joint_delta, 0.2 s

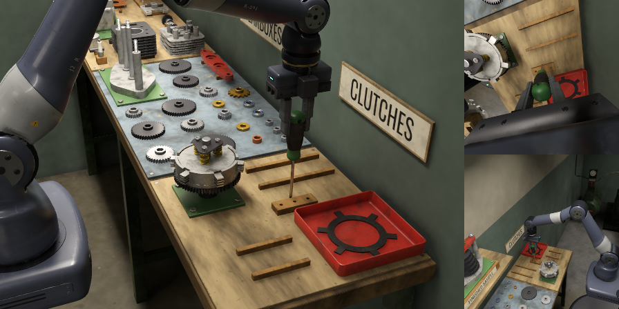R joints -2 42 66 0 72 -88, 592 17 176, -1 1 -100, 100 -1 -1, 32. Torso joints 478. Base. Camera 83 -880 715, 33 79 -51, 92 -39 0

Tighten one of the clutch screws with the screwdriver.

R490497499486502514495
